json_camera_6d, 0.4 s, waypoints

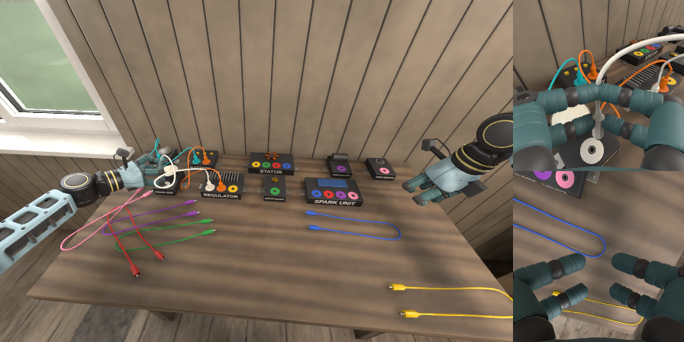R 412 68 490, -5 61 79, 96 -18 20, 22, tips 19 -19 109, 19 20 109, -19 19 109, -19 -19 109. L -296 -18 636, 69 -30 66, 71 48 -52, 0, tips 19 4 107, 19 -5 107, -19 -11 106, -19 11 106. Base. Camera 528, 0 -74 -68
{"right": {"position": [0.412, 0.068, 0.490], "rotation": [-0.261, -0.773, 0.578, 0.964, -0.177, 0.199], "gripper": 0.022, "thumb": [0.019, -0.019, 0.109], "index": [0.019, 0.020, 0.109], "middle": [-0.019, 0.019, 0.109], "ring": [-0.019, -0.019, 0.109]}, "left": {"position": [-0.296, -0.018, 0.636], "rotation": [0.165, -0.825, -0.540, 0.709, 0.480, -0.516], "gripper": 0.000, "thumb": [0.019, 0.004, 0.107], "index": [0.019, -0.005, 0.107], "middle": [-0.019, -0.011, 0.106], "ring": [-0.019, 0.011, 0.106]}, "base": [0.000, 0.000, 0.000]}

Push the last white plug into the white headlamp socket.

{"right": {"position": [0.412, 0.068, 0.490], "rotation": [-0.261, -0.773, 0.578, 0.964, -0.177, 0.199], "gripper": 0.023, "thumb": [0.019, -0.020, 0.109], "index": [0.019, 0.019, 0.109], "middle": [-0.019, 0.019, 0.109], "ring": [-0.019, -0.020, 0.109]}, "left": {"position": [-0.303, -0.012, 0.646], "rotation": [0.163, -0.826, -0.540, 0.712, 0.478, -0.515], "gripper": 0.000, "thumb": [0.019, -0.009, 0.093], "index": [0.019, 0.015, 0.085], "middle": [-0.019, 0.010, 0.086], "ring": [-0.019, -0.010, 0.086]}, "base": [0.000, 0.000, 0.000]}
